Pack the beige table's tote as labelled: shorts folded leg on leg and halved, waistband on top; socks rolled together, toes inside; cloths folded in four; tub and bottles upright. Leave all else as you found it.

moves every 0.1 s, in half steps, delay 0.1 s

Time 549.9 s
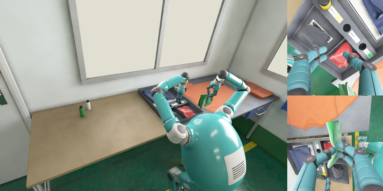C533 R660670537495596527538526411000t500494642i512509645m488508645e726652529 L598690534500600500541500591038t500528645i512473647m488472646e538650491

R518498534507502502500 L542504497499530498500t500499500m500502500
R518498534507502502500 L542506494502530499500t500497500i500503500m500502500
R518500534506504501500 L542506494502532499500t500499500i500502500m500502500
R516500533506504501500 L540508493500532500500t500497500i500503500m500502500
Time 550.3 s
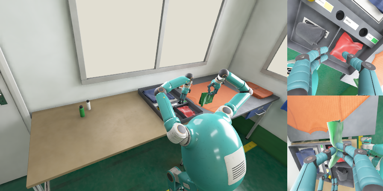C533 R664670545495595531536530412000t500494642i512509645m488508645e730654525 L607691533500600500562500578034t500526645i512475647m488474646e544651494

R516498533507502502500 L538510494500530500500t500499500i500501500m500502500
R518498534507502502500 L538512494500530500500t500497500i500503500m500502500
R516500533506502501500 L538512494500530500500t500499500i500501500m500502500
R515500534504502502500 L538514494500530500500t500497500i500503500m500502500
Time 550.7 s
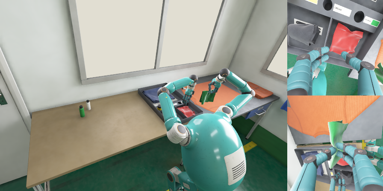C533 R667670551494594534534534412000t500494642i512509645m488508645e733655521 L614694531500600500577500564029t500523645i512477647m488476646e551652496

R515500534504502502500 L535514494500530500500t500500501i500501500
R513500525506502501500 L525510494502522499500t500498500i500502500
R508500514 L515506497502514499500t500501500i500499500
R502500506 L506504498
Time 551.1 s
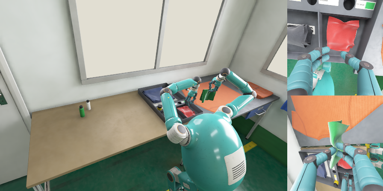C533 R670670557494593537533537413000t500494642i512509645m488508645e734656519 L620696530500600501587500549027t500522645i512479646m488477646e555654497

Lt500501500i500499500
hold
hold
hold
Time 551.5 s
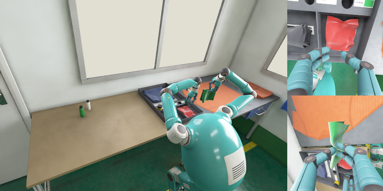C533 R670670557494593537533537413000t500494642i512509645m488508645e734656519 L620696530500600501587500550028t500523645i512478647m488477646e555654498

hold
hold
hold
hold
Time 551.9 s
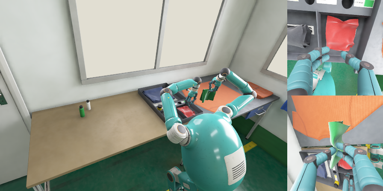C533 R670670557494593537533537413000t500494642i512509645m488508645e734656519 L620696530500600500587500550028t500523645i512478647m488477646e555654498

hold
hold
hold
hold
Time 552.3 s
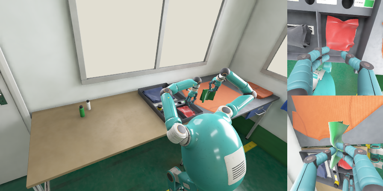C533 R670670557494593537533537413000t500494642i512509645m488508645e734656519 L620696530500600500587500550028t500523645i512478647m488477646e555654498

hold
hold
hold
hold
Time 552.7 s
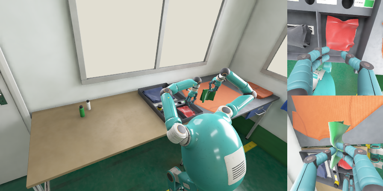C533 R670670557494593537533537413000t500494642i512509645m488508645e734656519 L620696530500600500587500550028t500523645i512478647m488477646e555654498

hold
hold
hold
L506510498
L513522498
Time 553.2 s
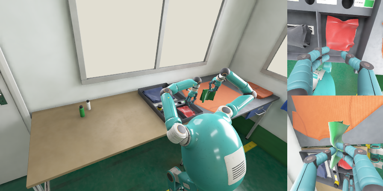C533 R670670557494593537533537413000t500494642i512509645m488508645e734656519 L621697530500600501587500550028t500523645i512478647m488477646e555654498

L518534497
L519542496498502501500t500501500i500499500
L519548496
L516550495
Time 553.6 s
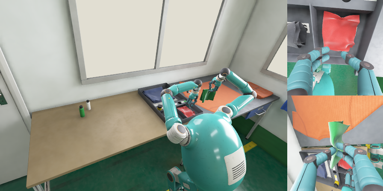C533 R670670557494593537533537413000t500494642i512509645m488508645e734656519 L625706529500600500587501549029t500524645i512477647m488478646e558659499

L510552497
L506552498
L505552496
L504550499
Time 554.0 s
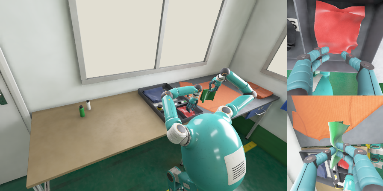C533 R670670557494593537533537413000t500494642i512509645m488508645e734656519 L627716529499600500587501549030t500524645i512477647m488478646e558665501

L503538500
L500522500
L500510500
hold
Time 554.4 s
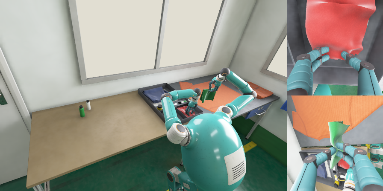C533 R670670557494593537533537413000t500494642i512509645m488508645e734656519 L627723529500600500587500549030t500524645i512477647m488478646e558668501

hold
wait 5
L499504498
L499506498
L500508500
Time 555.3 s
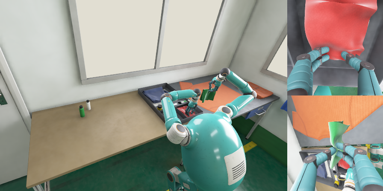C533 R670670557494593537533537413000t500494642i512509645m488508645e734656519 L627724528500600500587500549030t500524645i512477647m488478646e558668501

L500506500
L500506500
L500508500
hold
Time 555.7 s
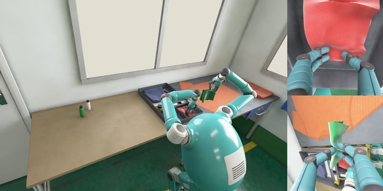C533 R670670557494593537533537413000t500494642i512509645m488508645e734656519 L627725528500600500587500549029t500524645i512477646m488478646e558669501

hold
Lt500493498i500504499m500504499
Lt500487496i500509498m500509498
Lt500484495i500512497m500512497
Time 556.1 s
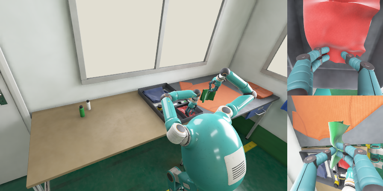C533 R670670557494593537533537413000t500494642i512509645m488508645e734656519 L627725528499600500587501549021t500519644i512480645m488481645e558669501

Lt500483493i500514496m500514496
Lt500489496
Lt500496499i500505499m500505499
L500504500t500501502i500501501m500500501
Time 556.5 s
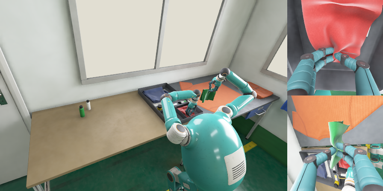C533 R670670557494593537533537413000t500494642i512509645m488508645e734656519 L627725528500600500587500549000t500507640i512489643m488491643e558669501

Lt500504503i500499502m500498502
L501506502t500505503i500498502m500497502
hold
Lt500504502i500497502m500496502
L500506500t500505503i500495503m500495503
Lt500501501i500498501m500498501
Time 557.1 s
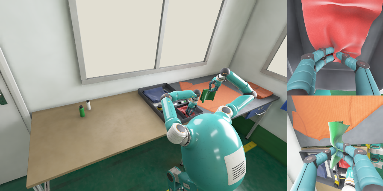C533 R670670557494593537533537413000t500494642i512509645m488508645e734656519 L627725529500600500587500549005t500511643i512489644m488490644e558669501

Lt500497499i500501500m500501500
Lt500495499i500502500m500502500
Lt500493497i500504499m500504499
L500506500t500489496i500508498m500508498
